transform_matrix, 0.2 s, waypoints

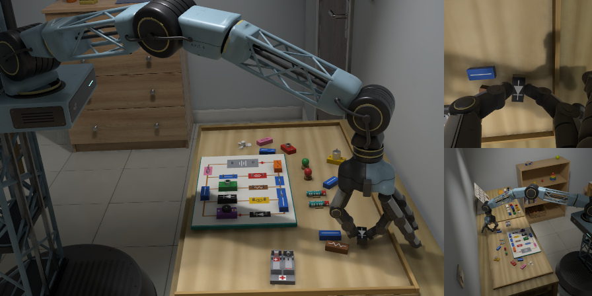R 864 -461 52, 0 0 -100, 97 -24 0, 15, tips 0 -20 176, 30 107 170, 0 19 177, -30 107 171. Base. Camera 578 -1379 708, -1 90 -43, 100 -2 -6
matrix: 0.236 0.972 0.000 0.864 0.972 -0.236 0.002 -0.461 0.002 -0.001 -1.000 0.052; gripper: 0.015; thumb: 0.000 -0.020 0.176; index: 0.030 0.107 0.170; middle: 0.000 0.019 0.177; ring: -0.030 0.107 0.171
base: 0.000 0.000 0.000

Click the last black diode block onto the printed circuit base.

matrix: 0.393 0.920 0.000 0.839 0.920 -0.393 0.002 -0.446 0.002 -0.001 -1.000 0.071; gripper: 0.001; thumb: 0.000 -0.009 0.171; index: 0.030 0.099 0.175; middle: 0.000 0.002 0.170; ring: -0.030 0.108 0.170
